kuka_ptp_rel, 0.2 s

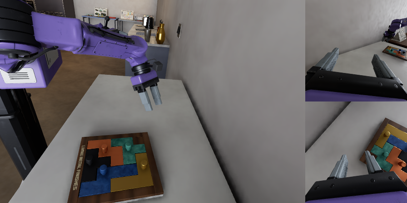R joints 138 57 39 110 53 93 71, 536 -373 164, 30 -39 -87, -79 -62 0, 50. L joints 138 111 48 128 -28 -39 121, 475 268 288, 63 -78 -7, -78 -61 -15, 94. Torso joints 746. Base. Camera 373 -857 482, 27 82 -51, 96 -26 9

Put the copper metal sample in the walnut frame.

R: PTP_REL {A1 -0.40, A2 -0.16, A3 0.29, A4 -0.38, A5 0.31, A6 -0.72, A7 -0.41}
L: PTP_REL {A1 0.05, A2 -0.02, A3 -0.07, A4 -0.07, A5 0.07, A6 -0.02, A7 -0.06}
